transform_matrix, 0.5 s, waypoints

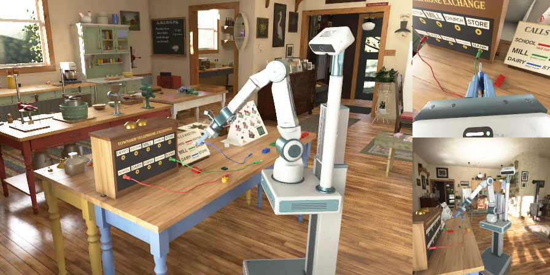R 500 -202 215, 67 -20 -71, -28 -96 0, 12. Base. Camera 520 1578 746, -3 -96 -27, -100 3 -1
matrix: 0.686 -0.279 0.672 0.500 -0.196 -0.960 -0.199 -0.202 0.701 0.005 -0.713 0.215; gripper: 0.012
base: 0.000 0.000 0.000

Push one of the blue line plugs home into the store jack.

matrix: 0.508 -0.641 0.576 0.611 -0.420 -0.768 -0.484 -0.204 0.752 0.004 -0.659 0.208; gripper: 0.000
